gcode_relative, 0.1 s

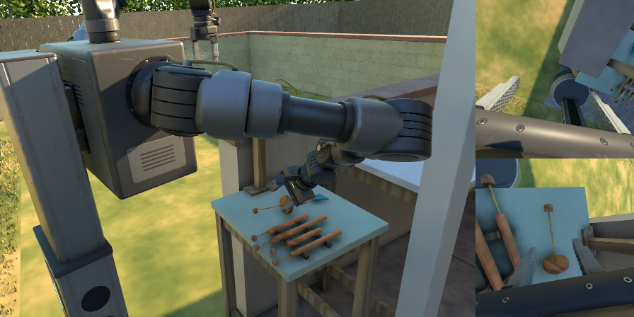R 449 -112 94, -4 68 -73, 11 73 67, 56. L 530 345 470, 0 0 -100, 0 -100 0, 110. Base. Camera -205 -739 631, 57 72 -40, 77 -64 -5

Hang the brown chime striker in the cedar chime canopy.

T1 G91 G1 X0.6 Y0.5 Z-3.1 A0.9 B1.0 C-1.4 S56.5
